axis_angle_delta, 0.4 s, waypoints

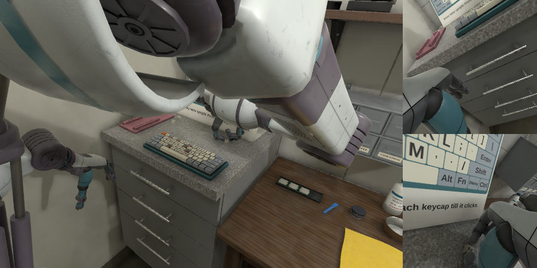R 652 -144 875, -1 0 -100, 43 -90 0, 7, tips 24 39 133, 27 77 136, 9 54 93. L 292 200 782, 2 2 -100, -100 1 -2, 119, tips 22 14 152, 30 -130 154, 6 -130 154. Base. Camera -162 -305 1332, 84 28 -47, 35 -93 7

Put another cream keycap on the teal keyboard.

right position: 0.0 0.1 -0.4; rotation: 0.38 -0.91 0.15 0.3; gripper: 0.2; thumb: 0.0 0.0 -0.1; index: 0.0 -0.4 -0.1; middle: 0.0 0.0 -0.1
left position: 0.0 0.0 0.0; thumb: 0.0 0.0 0.0; middle: 0.0 0.0 0.0
base: 0.0 0.0 0.0
